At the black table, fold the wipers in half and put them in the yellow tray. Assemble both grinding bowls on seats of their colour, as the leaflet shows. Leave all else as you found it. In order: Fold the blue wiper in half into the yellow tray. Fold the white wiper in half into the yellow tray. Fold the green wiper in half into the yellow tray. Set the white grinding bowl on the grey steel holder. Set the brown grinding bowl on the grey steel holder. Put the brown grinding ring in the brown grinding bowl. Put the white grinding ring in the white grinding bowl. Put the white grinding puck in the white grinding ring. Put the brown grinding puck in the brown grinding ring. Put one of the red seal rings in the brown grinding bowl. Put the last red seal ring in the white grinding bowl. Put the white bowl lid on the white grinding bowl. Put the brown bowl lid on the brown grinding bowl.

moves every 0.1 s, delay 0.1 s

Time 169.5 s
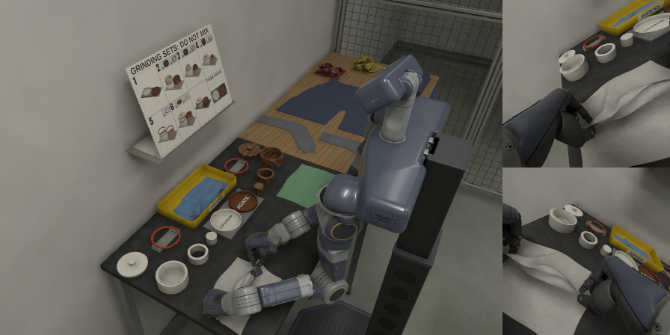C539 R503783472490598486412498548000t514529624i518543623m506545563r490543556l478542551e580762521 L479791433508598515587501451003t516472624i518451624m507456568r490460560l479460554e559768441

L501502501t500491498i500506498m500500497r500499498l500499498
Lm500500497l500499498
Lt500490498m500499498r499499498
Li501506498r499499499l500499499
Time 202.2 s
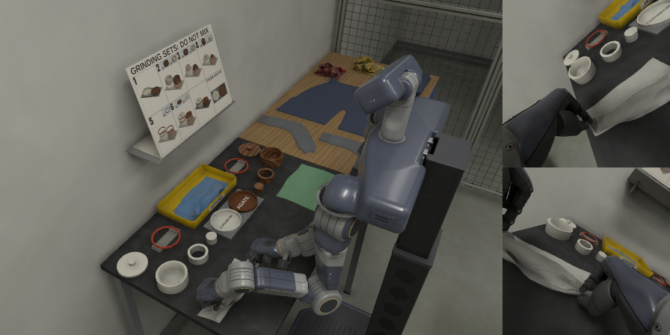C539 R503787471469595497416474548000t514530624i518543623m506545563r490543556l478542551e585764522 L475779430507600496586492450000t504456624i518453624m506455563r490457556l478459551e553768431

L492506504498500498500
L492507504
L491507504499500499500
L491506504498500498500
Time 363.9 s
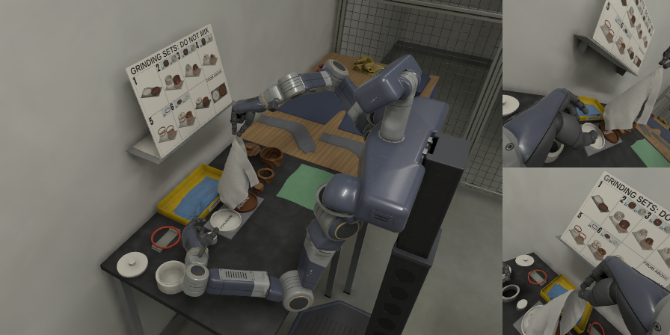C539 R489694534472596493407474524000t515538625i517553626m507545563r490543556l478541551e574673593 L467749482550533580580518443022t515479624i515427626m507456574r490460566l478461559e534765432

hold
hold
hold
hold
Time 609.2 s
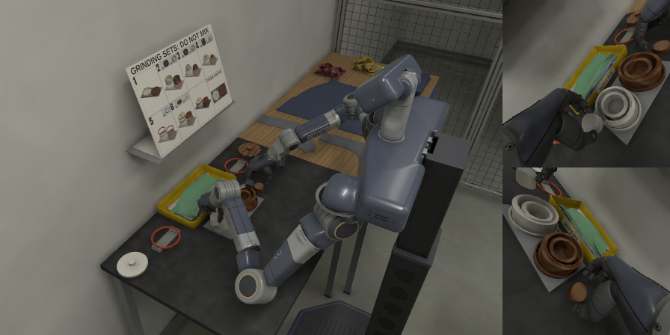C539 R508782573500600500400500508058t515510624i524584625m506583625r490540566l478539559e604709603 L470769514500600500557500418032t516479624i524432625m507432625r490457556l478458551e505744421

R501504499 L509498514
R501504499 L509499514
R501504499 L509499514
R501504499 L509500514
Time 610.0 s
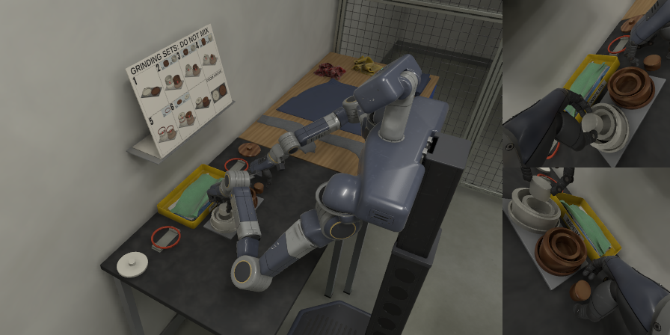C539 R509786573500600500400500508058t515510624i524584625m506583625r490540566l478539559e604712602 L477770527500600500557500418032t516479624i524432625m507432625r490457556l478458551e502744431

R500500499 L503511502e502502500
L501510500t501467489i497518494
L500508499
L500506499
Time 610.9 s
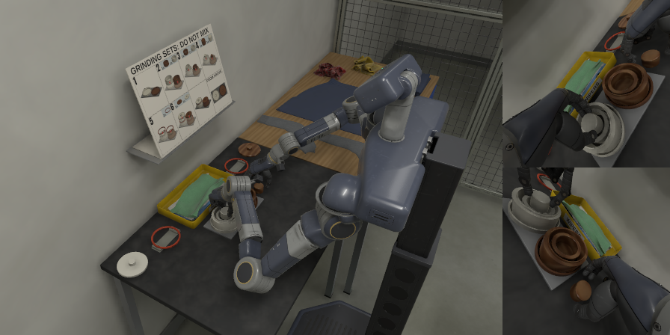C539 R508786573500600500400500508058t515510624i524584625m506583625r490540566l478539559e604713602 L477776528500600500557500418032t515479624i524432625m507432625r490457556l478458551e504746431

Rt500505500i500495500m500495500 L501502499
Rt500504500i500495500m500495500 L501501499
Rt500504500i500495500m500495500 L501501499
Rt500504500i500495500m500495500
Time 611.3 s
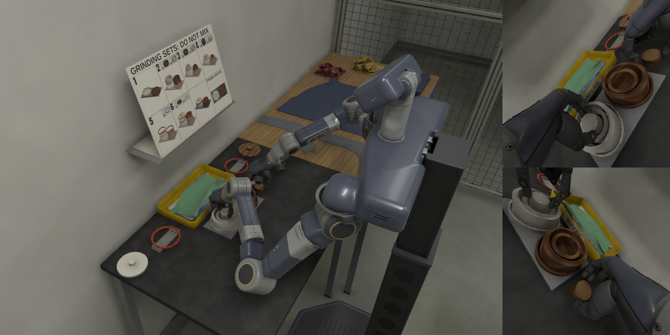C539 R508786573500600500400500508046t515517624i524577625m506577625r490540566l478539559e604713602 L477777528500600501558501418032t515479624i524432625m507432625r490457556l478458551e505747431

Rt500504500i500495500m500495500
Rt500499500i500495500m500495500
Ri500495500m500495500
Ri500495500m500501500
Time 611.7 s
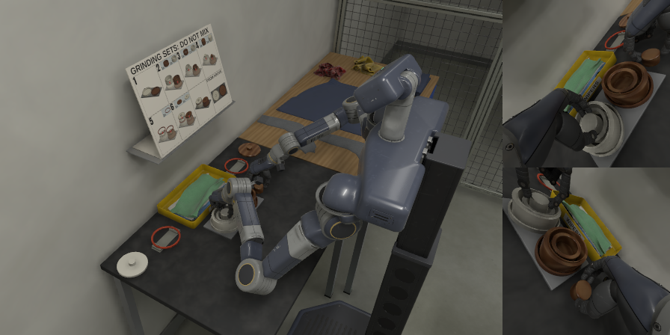C539 R508786573500600500400500508037t515519624i524571625m506571625r490540566l478539559e604713602 L477778528500600501558501418032t515479624i524432625m507432625r490457556l478458551e505747431

Ri500495500m500502500
Rt500508499i500497499m500497499
Rt501519497i499493498m500490498r500500497l501501498 Lt504467489
Rt502527494i498489497m500487496
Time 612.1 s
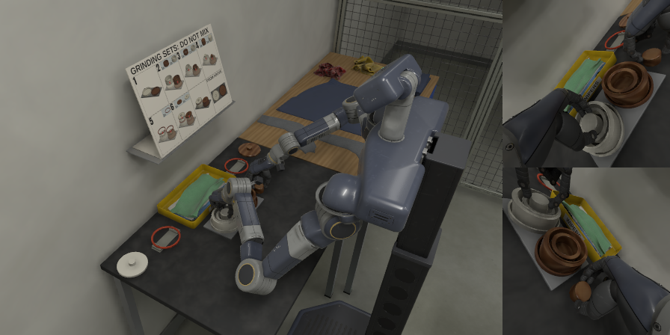C539 R508786573500600500400500508036t515518624i524567626m506570625r490540566l478539559e604713602 L477778528500600501558501418032t515479624i524432625m507432625r490457556l478458551e505747431

Rt502525494i498489497r500500497l501500497
Rt502525493i498487496m499487495r500500497l500500498
Rr500500497l500500498
Rr500500497l500500498
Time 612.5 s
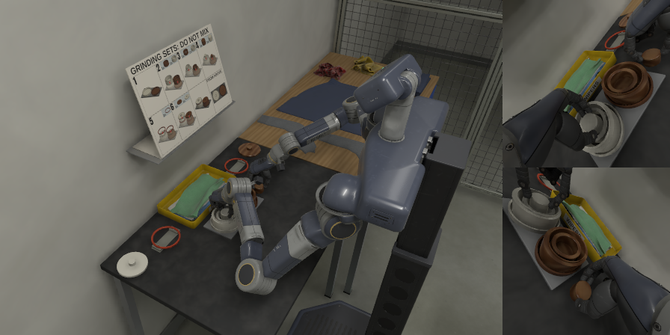C539 R508786573500600500400500508033t515520624i524567625m506568625r490540562l479540556e604713602 L478778528500600501558501418032t515479624i524432625m507432625r490457556l478458551e505747431

R501499499
Rm500488496r500501497l500501498 Lt502474493i498514496m499511496
Lt501491499i499505499m500504499
Rl500501498 Lt500501500i500499500m500499500
Rr499501498l500501498 Lt500502500i500498500m500498500
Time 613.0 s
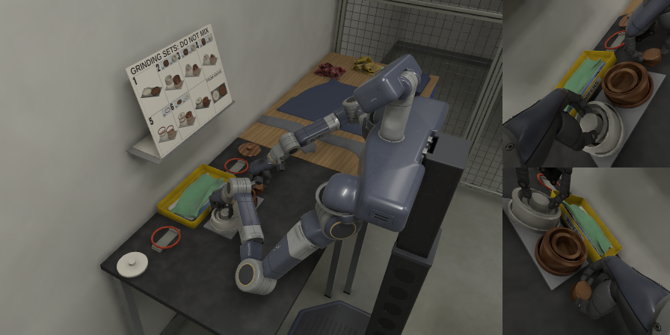C539 R508786573500600500400500508033t515520624i524567625m506568625r490541558l479541553e604713602 L477778528500600501558501418033t515480624i524432625m506432625r490457556l478458551e505747431

Lt500502500i500497500m500497500
Lt500503500i500496500m500496500
Rr500502499 Lt500507500i500490500m500491500r500502503l501502502
Lt500505500m500492500r500503504l500501503
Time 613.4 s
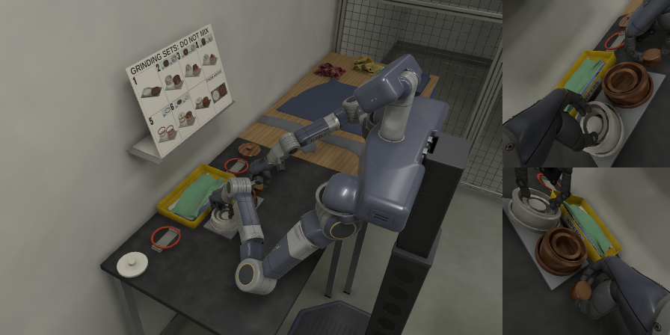C539 R509786573500600500400500508033t515520624i524567625m506568625r490542556l478542551e604713602 L478778528500600501558501418039t515483624i524428625m506428625r490457556l478458551e505747431

Lr500502506l501502506
hold
Lt500499500l500500503
R501496499 Lr500500502l500500502
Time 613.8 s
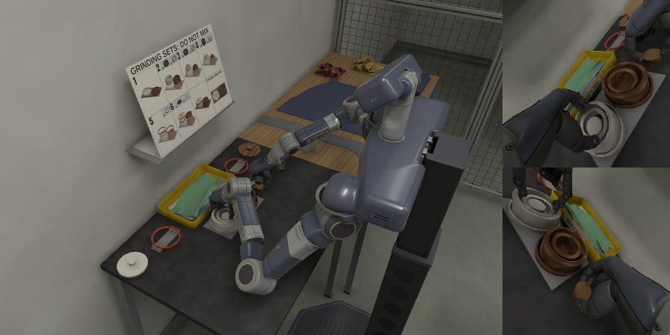C539 R508786573500600500400500508033t515520624i524567625m506568625r490543556l478542551e604713602 L477778528500600501558501418052t515487624i524420625m506420625r490460562l479461557e505747431

R501492499 Lr500500502
R500489499 Lr500500502
R500486499499500499500 L501498499r500500502l501500501
R501484499t502527493i498486496m500487495 L500493499
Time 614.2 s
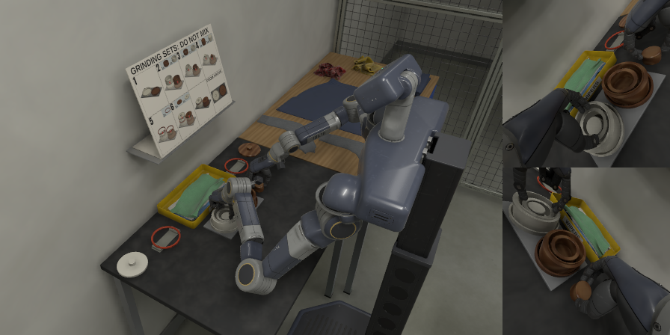C539 R508783573499600500400499508033t515520624i524567625m506568625r490543556l478542551e605711603 L477778528500600501558501418051t515486624i524420625m506420625r490460565l478461559e505747431

R501483499t503530491i498485495m499485494e499486503 L500487499499500500500
R500483498t503533490i498483495m499483494e497488502 L498486497
R498483497t503535489i498482495m499483493e495491501 L495488495500499500500
R497484495e495492501 L487491490500497500500
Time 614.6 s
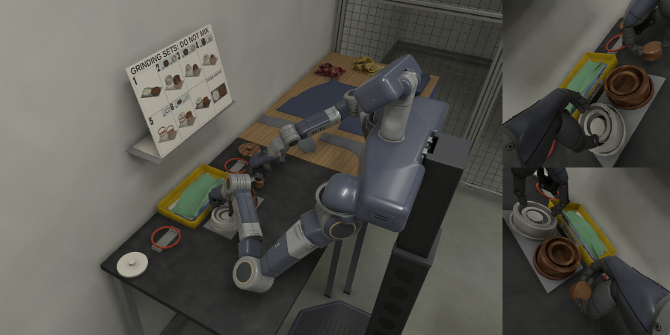C539 R508776573500600499400500508032t515520624i523567625m506567625r490543556l478542551e604706604 L477773527500600500558500418051t515486624i524420625m506420625r490460566l479461560e503745431

R495484492t503535488i498483494e492490501 L480493487500494500500
R494488490 L474495485500492500500
R493492490 L470496483500492500500
R492494490 L470497484500492500500
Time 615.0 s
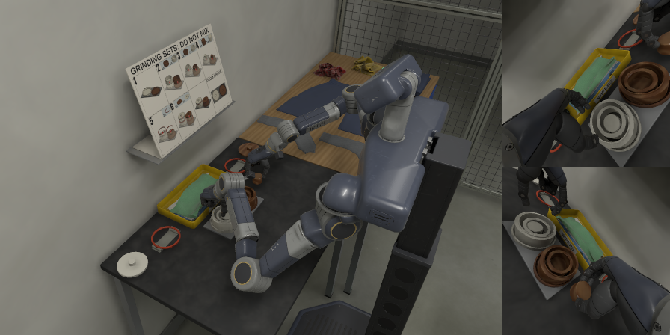C539 R506770570500600499400501508032t515520624i524567625m505567625r490543556l478542551e601702604 L469770522500600500564500423051t515486624i524420625m506420625r490460566l479461560e502743429

R491495489 L473499486500493500500e495493496
R490496487 L474500487500493500500
R490497486 L474500488500494500500
R490498486 L474501489500494501500
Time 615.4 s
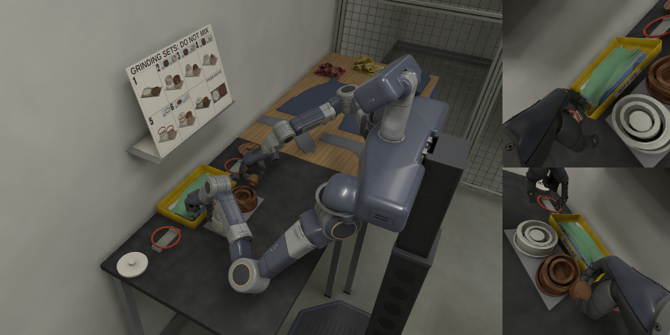C539 R502768566501600499400501508032t515520624i524567625m505567625r490543556l478542551e596703603 L456770516501600500573499431051t515486624i524420625m506420625r490460566l479461560e500741427

R489498487 L474501489500494501500
R489499487 L474501489500494501500
R489501486e483502495 L475502490500494500500
R490502486e482501494 L475503491500495500500
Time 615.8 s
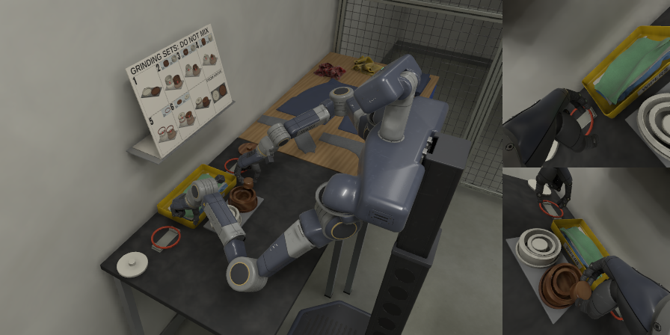C539 R497768560501600499400501508032t515520624i524567625m505567625r490543556l478542551e588704601 L444771511500600499579499438051t515486624i524420625m506420625r490460566l479461560e499739427

R491504488e484503494 L475504492500495501500
R494507491e489506495 L476506493500495501500
R497510494e493507496 L478508495500495500500
R499511497 L481510497500495500500
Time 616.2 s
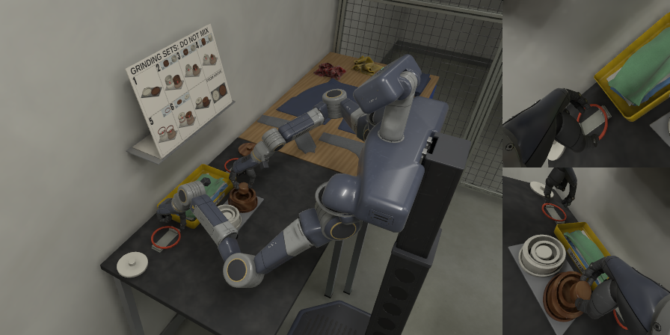C539 R493770555501600499400501508032t515520624i524567625m505567625r490543556l478542551e582705599 L432773508500600499583499444051t515486624i524420625m506420625r490460566l479461560e496737429

R501510499 L484512498500496501500
R502508499 L488510499501497501500
R501505500 L492507499
R501502500
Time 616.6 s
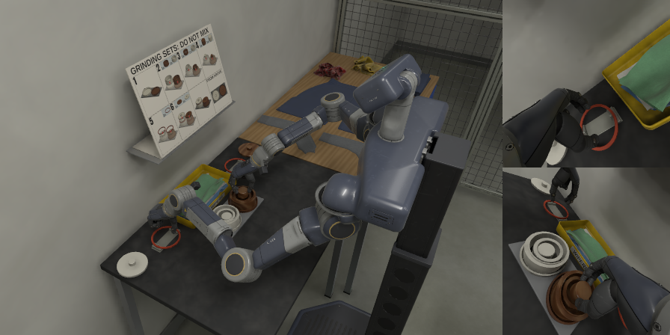C539 R492775554501600499400501508032t515520624i524567625m505567625r490543556l478542551e582708598 L424778507501600500586499450051t515486624i524420625m506420625r490460566l479461560e495736432

R501500499 L500500499
hold
hold
R501501500501500501500
R501503500
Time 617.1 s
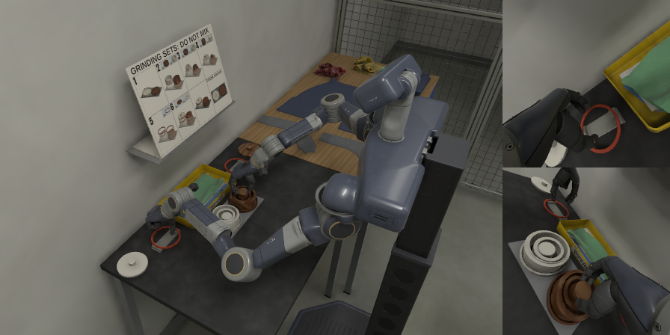C539 R492776554501600499400501508032t515520624i524567625m505567625r490543556l478542551e581709598 L423779507500600500587500450051t515486624i524420625m506420625r490460566l479461560e495736432

R501503500
R501502500
hold
hold
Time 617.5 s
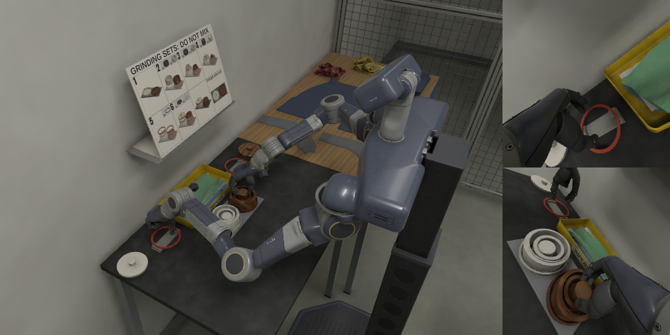C539 R492778554500600500400500508032t515520624i524567625m505567625r490543556l478542551e582710598 L423779507500600500587500450051t515486624i524420625m506420625r490460566l479461560e495736432

hold
R501500500t501518496i498491498m500491497
Rt499500500i500499500m500499500
Rt500499500i500502500m500501500
Rt500498500i500503500m500503500
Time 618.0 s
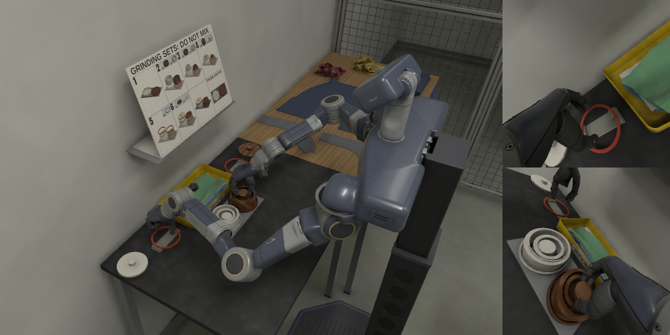C539 R492778554500600500400500508035t515518625i524567626m505568626r490543556l478542551e582710598 L423779507500600500587500450051t515486624i524420625m506420625r490460566l479461560e495736432

Rt500498500i500504500m500504500
Rt500494500i500508500m500508500r500499502l500499501
R501499499i500510500m500510500r500496503l500498504
Rt500497500m501507500r500499505l500499503
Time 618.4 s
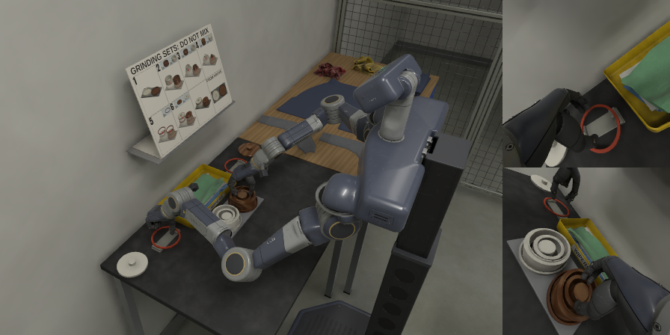C539 R492778554500600500400500508046t515514625i524575626m505575626r490542557l478541552e582710598 L423779507500600500587500450051t515486624i524420625m506420625r490460566l479461560e495736432

Rr500499503l501499505
Rt500501500r500501505
Rl501499504
Rr500501503l500500502
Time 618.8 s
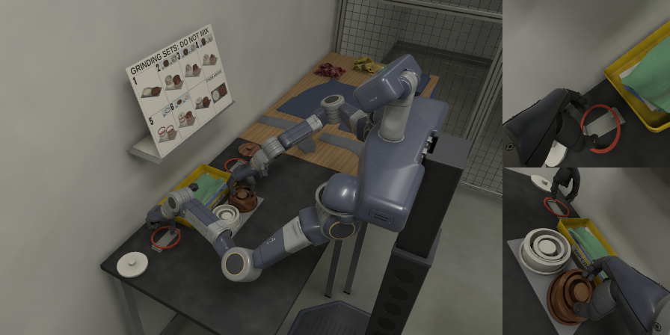C539 R492778554500600500400500508052t515513625i524580626m506580626r490541563l479539557e582710598 L423779507500600500587500450051t515486624i524420625m506420625r490460566l479461560e495736432

Rr500500502
Rl500500501
R501496500r500499501
R501490500r500499501
R502486502500501500500
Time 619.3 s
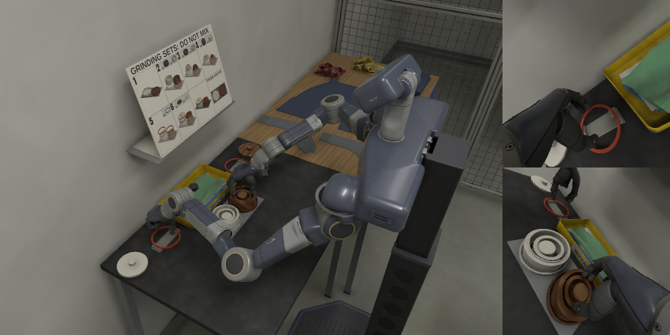C539 R492777554500600500400500508052t515513625i524580626m506580626r490541566l478539560e582710598 L423779507500600500587500450051t515486624i524420625m506420625r490460566l479461560e495736432

R503486504e500490502
R503489510500502500500e504489504
R503492519500505500500
R503494527500507500500
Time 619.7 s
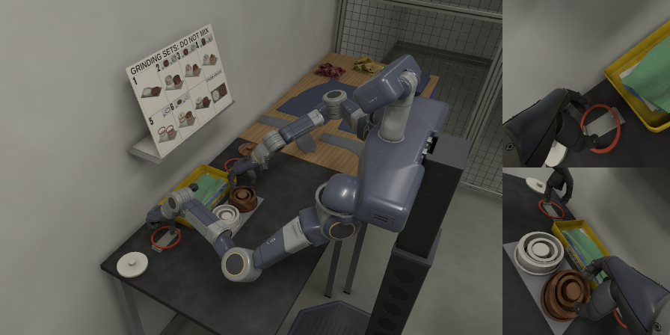C539 R493771558500600500401500511052t515513625i524580626m506580626r490540566l478539560e583706599 L423779507500600500587500450051t515486624i524420625m506420625r490460566l479461560e495736432

R502496532500508500500
R502497533500508500500
R501498532500507500500e508495503
R500499530501507500500
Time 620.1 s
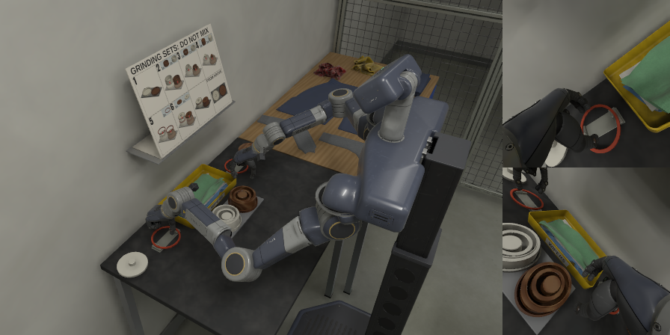C539 R493770572500600500403500523052t515513625i524580626m506580626r490540566l478539560e589705601 L423779507500600500587500450051t515486624i524420625m506420625r490460566l479461560e495736432

R499500529501507500500
R498501527500506500500
R497501527500505500500
R497501528500506501500
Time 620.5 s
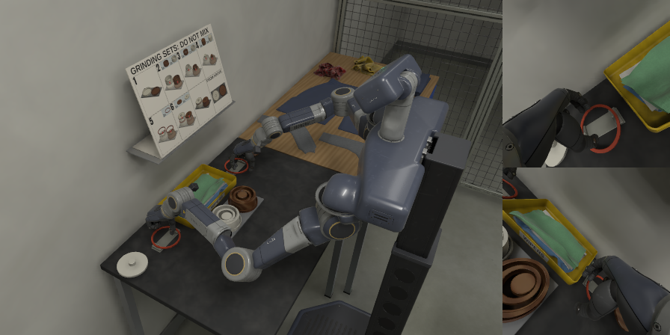C539 R492770585500600500405500532052t515513625i524580626m506580626r490540566l478539560e591704602 L423779507500600500587500450051t515486624i524420625m506420625r490460566l479461560e495736432

R497502528500506501500e500500500
R496502527500506500500
R495502526501505500500
R494504524501505500500
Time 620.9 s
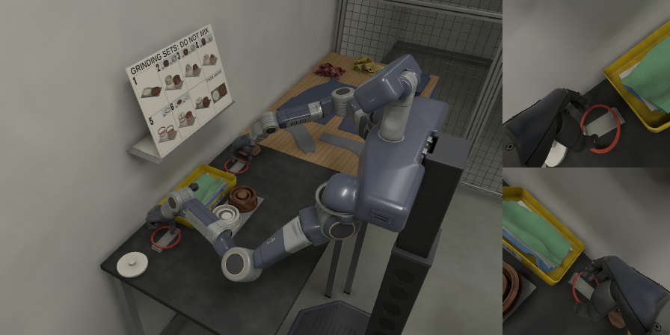C539 R490772597500600500409500540052t515513625i524580626m506580626r490540566l478539560e591704602 L423779507500600500587500450051t515486624i524420625m506420625r490460566l479461560e495736432

R494507523500505500500
R494509520500505501500
R495512517501505501500
R496512513501504500500
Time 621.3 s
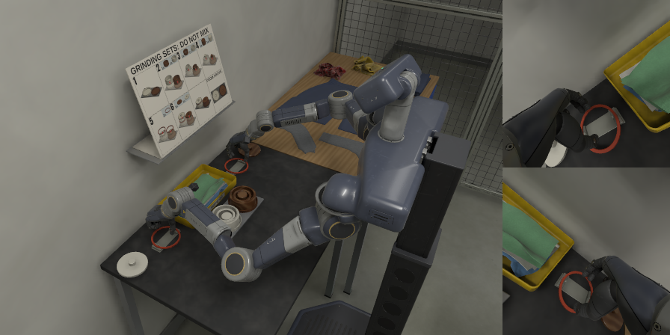C539 R487775607500600500412500547052t515513625i524580626m506580626r490540566l478539560e589707601 L423779507500600500587500450051t515486624i524420625m506420625r490460566l479461560e495736432

R496509509500502500500e491504496
R498505505e493500498
hold
hold
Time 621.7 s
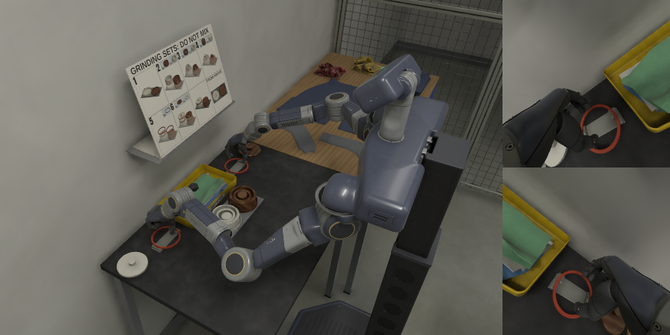C539 R485779611500600500413500550052t515513625i524580626m506580626r490540566l478539560e586708600 L423779507500600500587500450051t515486624i524420625m506420625r490460566l479461560e495736432

hold
hold
Lt500502500i500497500m500499500
Lt500513501i500484498m500491500r500501505l500500501
Lt500531496i499467492m499474496r499491529l500500515
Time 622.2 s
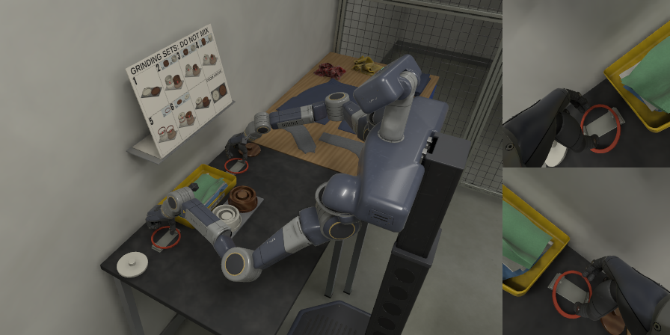C539 R485779611500600500413500550052t515513625i524580626m506580626r490540566l478539560e586708600 L423779507500600500587500450054t515488625i524418625m506419625r490460566l479461560e495736432

Lt500541486i497459484m498465491r495454547l497481540
Lt501533484m498462484r499424535l492439538
Lt498519487i498483489r499427508l490420509
Lt500507493m499487492l492439484
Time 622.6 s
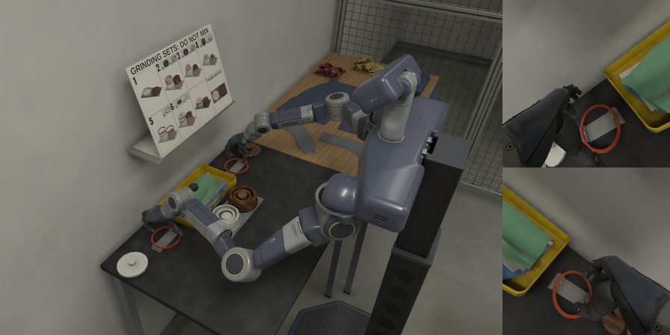C539 R485779611500600500413500550052t515513625i524580626m506580626r490540566l478539560e586708600 L423779507500600500587500450096t516531612i521375610m505377613r487401616l473420606e495736432

Lt500503496r500485494l498472480
Lr500491495
Rt500498500i500503500m500501500 Ll501497496
Rt500487500i500516498m500509499r500499505l501500501
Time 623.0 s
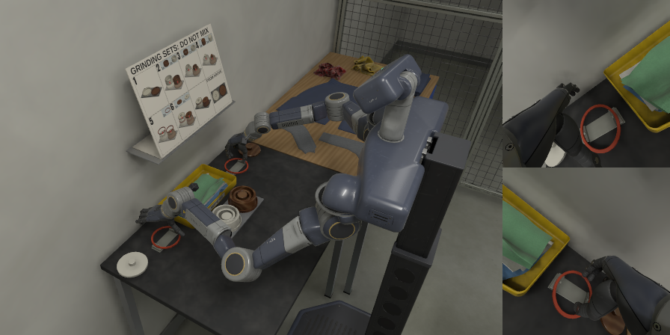C539 R485779611500600500413500550052t515513625i524580626m506580626r490540566l478539560e586708600 L423779507500600500587500450096t515536606i521370607m504370608r488372606l469376584e495736432

Rt500469496i499533492m499525496r498509529l501500515
Rt501459486i498541484m498535490r496543547l497521540
Rt502468484i497528486m498538484r494580533l492563538
Rt500481486i498517489r497572509l489582506
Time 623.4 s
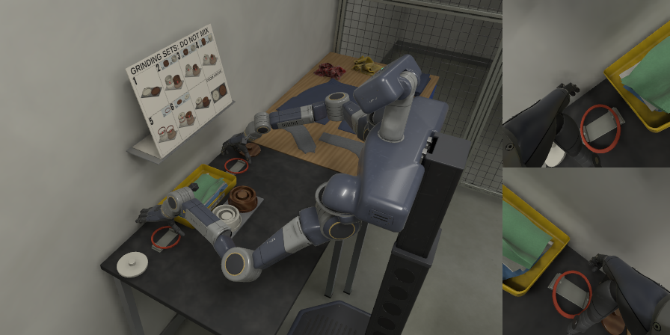C539 R485779611500600500413500550096t515476617i522619614m505611619r486565610l477548593e586708600 L423779507500600500587500450096t515536606i521370607m504370608r488370605l469375583e495736432

Rm499513492r502546490l491561482
Rt499497496r503519491l498526481
Rt500499498l501507492
R500500499t500506506i500491508m500492508r501492507l505490510 L501500500t500494506i500508507m500509507r500508507l502506507
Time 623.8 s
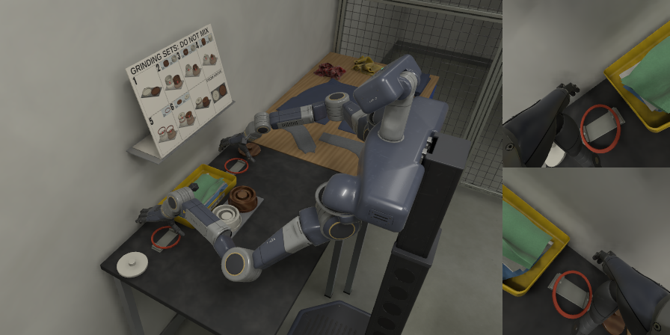C539 R485779611500600500413500550096t515464606i521630607m504630608r487629605l468623586e586708600 L423779507500600500587500450096t515536606i521370607m504370608r488370605l469375583e495736432

R500501499t500512510i500487510m500488510r500489509l503489511 L501501500t500488510i500512510m500512510r500511510l503509510
R499503499i500486510m500487509r500489509l502490509 L502503500i500512510m500512510r500512509
R499504499t500508506i500493505m500494504r500496503 L502504501t500492506i500506504m500505504r500506504l501508507
R499505498t500505503i500496503m500496503r500496503l500499501 L501505501t500495503i500506503m500505503r500505503l500504503
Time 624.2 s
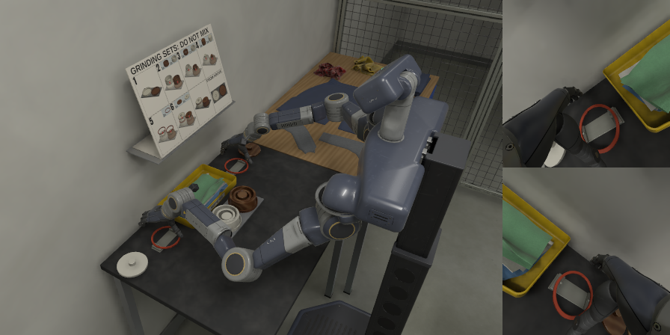C539 R485780611500600500413500550096t515475615i521616618m504617618r488618615l472612597e585709599 L424780507500600500587500450096t515525616i521382617m504382619r488382615l472384593e496736433

R499506499t500504502r500497502 L501506501500499500500t500496502l500503503
R500506499t500501500i500495502m500497501 L501506500t500501499i500505502m500503501
R500506499t500495497i500499500m500499501 L501506500t500506496i500500501
R500506499t500499499 L501507500t500501499e499498501
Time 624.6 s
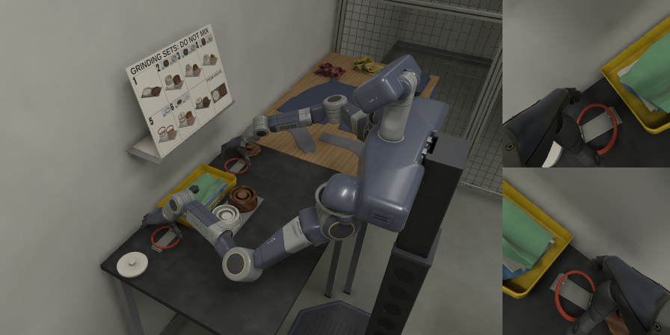C539 R484783611500600500413500550096t515479618i521612620m504614620r488615617l472612597e584711599 L424783508500600500587500451096t515522618i521388619m504386621r488385617l472388597e496737434

R500506499t500507503i500497501m500498501 L502507500t500493503i500501500m500502501
R501506499t500519506i500491503m500495500 L501506499500500501500t500481507i500508502m500505501
R501506499t500501501i500502500m500500499 L501506499t500499501i500499500m500499500
R501506499t500494497 L501506499t500499500i500501501m500499500
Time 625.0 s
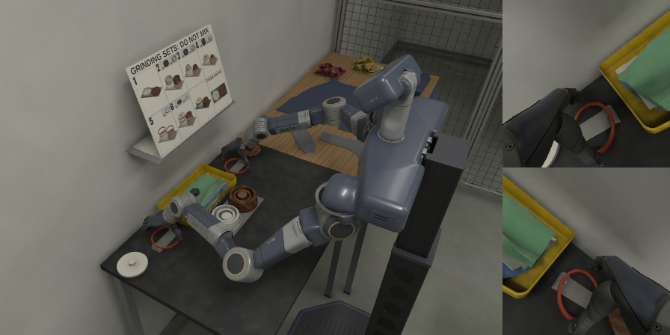C539 R484786610500600500413500550096t515489621i521607622m504611621r488615617l472612597e583712598 L424786508500600500587500451096t515512621i521391621m504389621r488385617l472388597e496737433

R501505499t500491497i500506498m500503500 L501505499t500509497i500496499m500497500
R501504499 L501504499t500504498
R501503499 L501503499
hold
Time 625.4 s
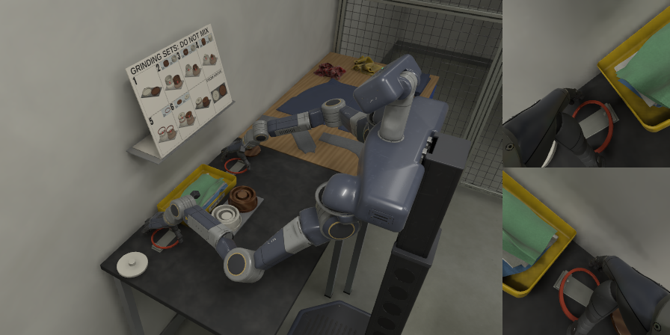C539 R484789610500600500413500550096t515480619i521614620m504614621r488615617l472612597e583714597 L424789508500600500587500451096t515520619i521387620m504386621r488385617l472388597e497738434

R501500500
L501499500
R501499499
hold
Rt500505503i500493504m500495503r500495503l500490507 Lt500497502i500506503m500506503r500504503l500510507
R502500499 L501500499
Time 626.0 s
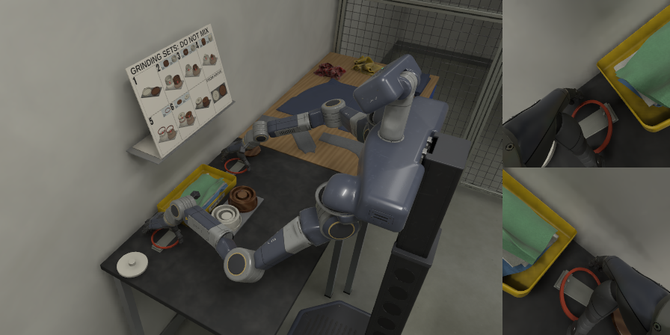C539 R484789610500600500413500550096t515480619i521614620m504614621r488615617l472612597e583714597 L424789508500600500587500451096t515520618i521386620m504386621r488385617l472388597e497738434

R502501499t500505503i500491504m500495503r500495503 Li500506503m500506503r500505503
Rt500505502i500493502m500495502r500495502l500497502 L501500499t500497502i500505502m500505501r500506503l500503502
Rt500505502m500495501r500495502l500497502 Lt500497502i500504502m500505501r500506502l500504502
R501499499t500501501i500498501m500495501r500496501l501496502 Lt500496502r500505501
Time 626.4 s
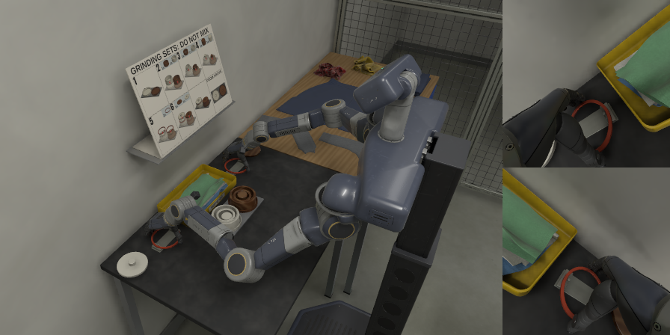C539 R484790610500600500413500550096t515485622i521604625m504608625r488609620l472602604e583715597 L424789508500600500587500451096t515516621i521394624m504393625r488391621l472398604e497739434

Rm500494500r500494500 Lt500496502i500502501m500506501r500505500l500503501
Rm500495500l500497501 Lt500496502i500503501r500505500
Rt500505502i500498501m500501500r500494500l500499500 Lt500501500i500505501m500501500r500505500l500496498
Rt500510503i500496501m500501500l500501500 Li500503501m500499500r500505500l500497499
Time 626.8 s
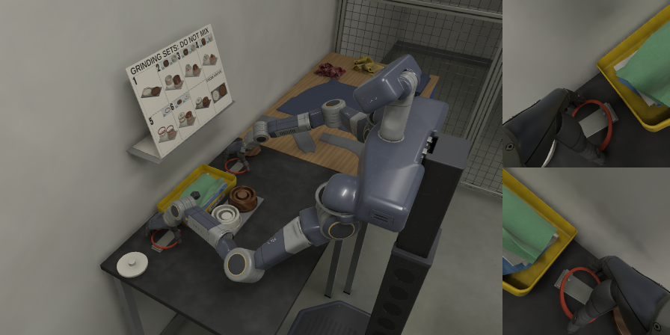C539 R484789610500600500413500550096t515485622i521603625m504602625r488601621l472597606e583714597 L424789508500600500587500451096t515514622i521396625m504398625r488399622l472403606e497739434

Rt500512503i500496501m500499500 Lt500493502i501500500m500501500r500502500l500500501
Rt500511503 Lt500488503i500501500m500502500
Rr500498500 Lt500490503r500501500
hold
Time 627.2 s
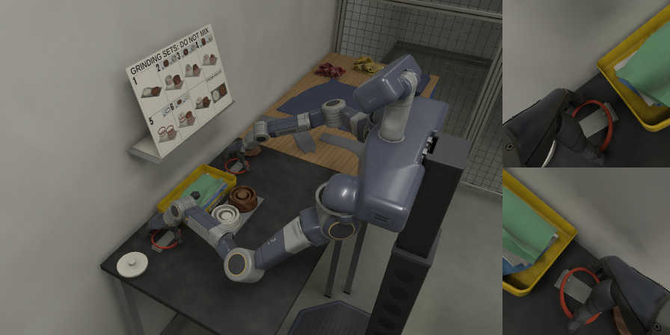C539 R484789610500600500413500550096t515486622i521602625m504603625r488599621l472598606e583714597 L424789508500600500587500451096t515513623i521398625m504398625r488401622l472401605e497738434

hold
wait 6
L501499500
L501498500
L501497499
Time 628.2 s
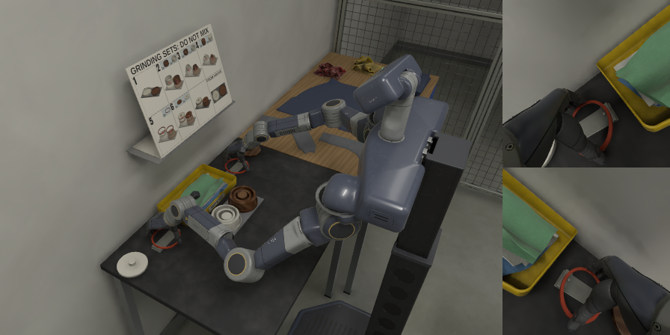C539 R484789610500600500413500550096t515487622i521602625m504603625r488598621l472598606e583714597 L424789508500600500587500451096t515514623i521398625m504398625r488402621l472402605e497738434

L500496499
L500495500
L501495500
L501495500500501500500
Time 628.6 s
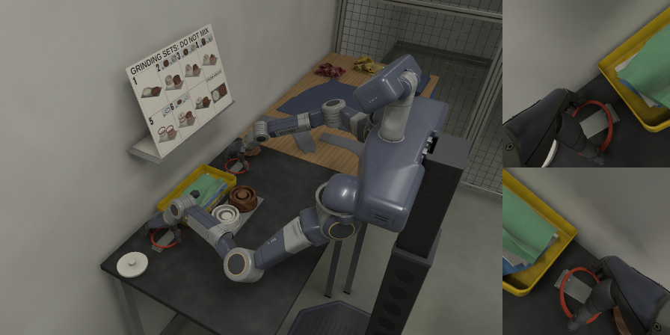C539 R484789610500600500413500550096t515487622i521602625m504603625r488598621l472598606e583714597 L424788508500600500587500451096t515513623i521398625m504398625r488402621l472402605e497738434

L501496499
L501496499
L501497499
Rt498510504 L500497500
